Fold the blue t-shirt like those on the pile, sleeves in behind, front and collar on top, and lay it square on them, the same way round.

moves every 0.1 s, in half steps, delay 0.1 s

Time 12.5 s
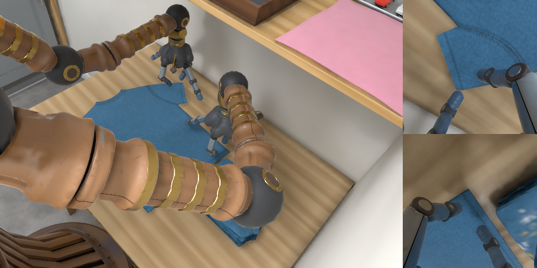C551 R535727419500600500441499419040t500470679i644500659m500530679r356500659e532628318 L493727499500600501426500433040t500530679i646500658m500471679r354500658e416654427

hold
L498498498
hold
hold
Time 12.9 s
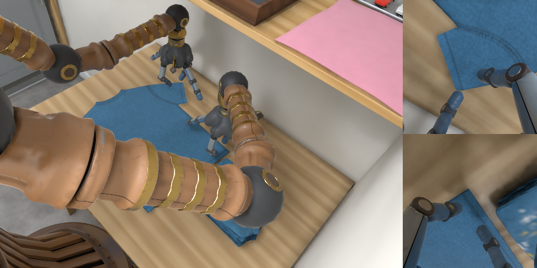C551 R535727419500600500441499419040t500470679i644500659m500530679r356500659e532628318 L493727498500600500426500433040t500530679i646500658m500471679r354500658e415654428

L498498500
hold
L502496500e503492516
L506494500e501490520
L508494503500500498500e503490520
L510494503500502496500e501488520
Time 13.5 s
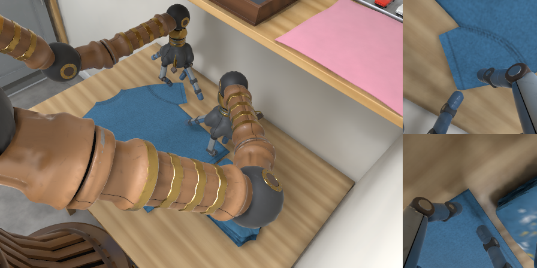C551 R535727419500600500441499419040t500470679i644500659m500530679r356500659e532628318 L494726499500600501426500433040t500530679i646500658m500471679r354500658e414654430

L512494503e498488524
Re502494506 L512494503502500498500e496488528
L510496503502500498500e494488530
L508498503500502496500e492486532
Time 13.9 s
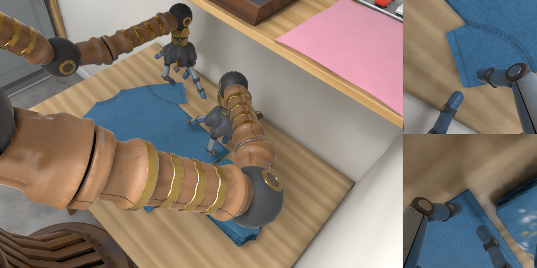C551 R535727419500600500441499419040t500470679i644500659m500530679r356500659e532628318 L497726499502600501425502433040t500530679i646500658m500471679r354500658e413653434

L502502500e490488531
L496506500e490488531
L492510499498500500500e490488531
L490512499498498502500e492488530
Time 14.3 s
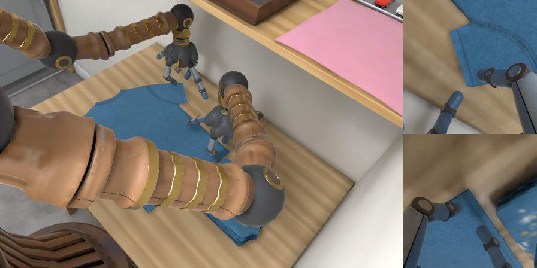C551 R535727419500600500441499419040t500470679i644500659m500530679r356500659e532627318 L498726500503600502425503434040t500530679i646500658m500471679r354500658e409652440

L488514499e492490528
L486512499498500502500e492490524
L484512499498500502500e495488520
L486510499e497490516
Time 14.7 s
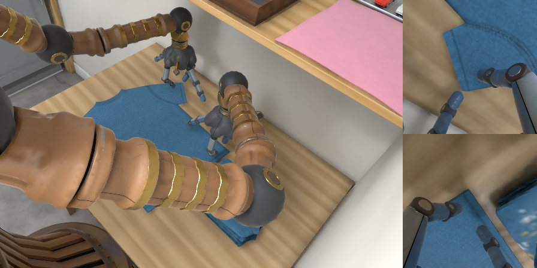C551 R535727419500600500441499419040t500470679i644500659m500530679r356500659e533628318 L496730500501600501425501433040t500530679i646500658m500471679r354500658e406651445

L490506497498498500500e499490512
L492504497e503492510
hold
hold
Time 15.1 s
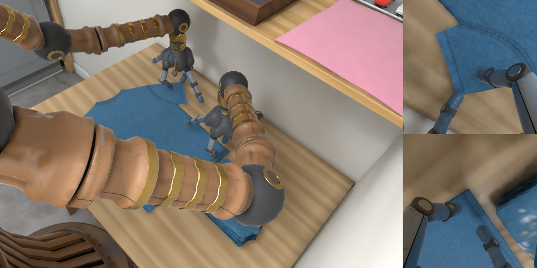C551 R535727419500600500441499419040t500470679i644500659m500530679r356500659e532627318 L494732499500600500426500433040t500530679i646500658m500471679r354500658e404650447

hold
R498506500 L498498500
R498512500 L498500500
R498516498 L498502498
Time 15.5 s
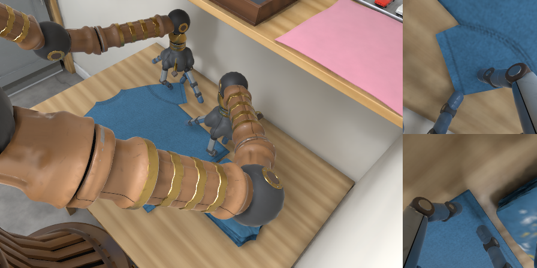C551 R535728419500600500441499419040t500470679i644500659m500530679r356500659e532628319 L494732500500600500426500433040t500530679i646500658m500471679r354500658e404650447

R500518498 L498504498
R498518500 L498504498
R498516500 L498504500
R498512500502500498500 L498504500
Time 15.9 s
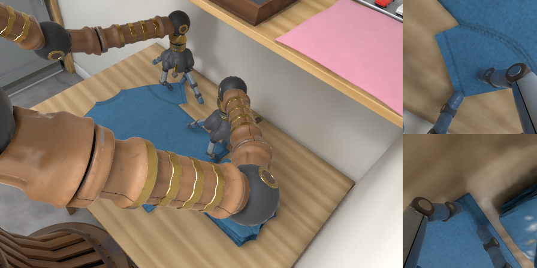C551 R536732419500600499441499419040t500470679i644500659m500530679r356500659e531629320 L494733499500600500426500433040t500530679i646500658m500471679r354500658e404650447

R498510498 L498504498
R498506498 L496504498
R498504498
hold
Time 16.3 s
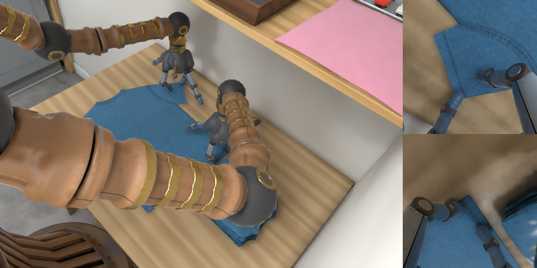C551 R536734419500600500441500419040t500470679i644500659m500529679r356500659e530630320 L494734499500600500426500433039t500530679i646500658m500471679r354500658e404650446

Rt500501500
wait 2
R498502498t500503499i502500498m500498499r498500498 L498500498t500498499m500503499
R496502496t500508496i499500501m500489495r501500501 L496500496t500492496i496500504m500512494r504500504
Rt500515492i496500503m500478489r504500503 L494500496t500483492i493500506m500524487r507500506
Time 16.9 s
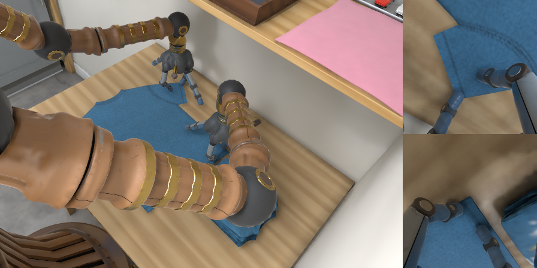C551 R535734419500600500441500419036t500472678i644500660m500528678r356500660e530631319 L494734499500600500426500433036t500528678i646500658m500472678r354500658e404650446

R496500496t500521488i493500505m500470482r507500505 Lt500477487i492500506m500532480r508500506
R494498496t500518490i492500506m500475484r508500506 L496498498i492500506r508500506
R494496496i492500506m500485491r508500506 L494498496t500493497i492500506m500510495r508500506
R496496496i492500505r508500505 L494498496t500515510i509500493m500480514r491500493
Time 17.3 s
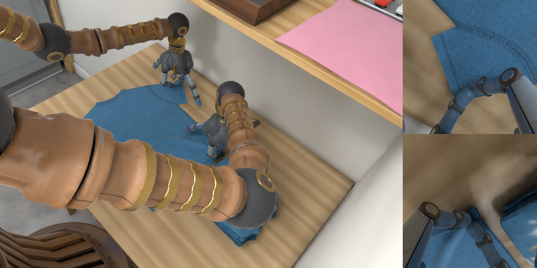C551 R535735418500600500441500419000t500489670i636500666m500506666r364500666e530631319 L494735499500600500426500433000t500510669i636500665m500497665r364500665e404651446

R496498496t500511494i492500505m500486492r508500505 L494496496t500509509m500483514
Rt500514494i492500505m500486494r508500505 Lt500505506m500484511
R496498496t500513495i492500505m500489496r508500505 L496498498m500495504
R496498496t500512496i491500505m500491498r509500505 L494500498t500491500m500499500
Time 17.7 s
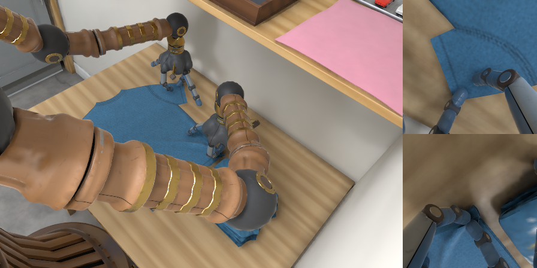C551 R534735418500600500441500419000t500488674i626500672m500504669r374500672e530631318 L493734498500600500426500433018t500519678i645500658m500481678r355500658e403652445

R496500496t500510496i494500503m500494499r506500503 L494500496t500489498i499500501m500505498r501500501
R496500496t500507496i504500498m500497500r496500498 L494500496t500488496i495500504m500510495r505500504
R496498496t500496503i519500488m500509507r481500488 L494500496t500487493i492500507m500516491r508500507
R496498496t500494505m500511508 Lt500486491i492500506m500520487r508500506
